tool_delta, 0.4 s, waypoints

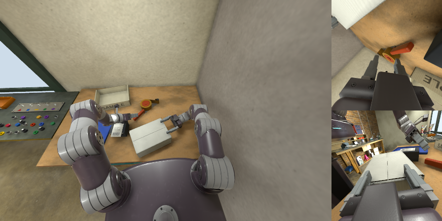R -7 750 413, -89 3 -45, -45 0 89, 94. L -252 746 512, 54 60 58, -83 48 27, 46. Base. Camera 868, 0 80 60, 100 0 0

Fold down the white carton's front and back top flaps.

R492499499500497499501 L479535584483516562500 B500500500
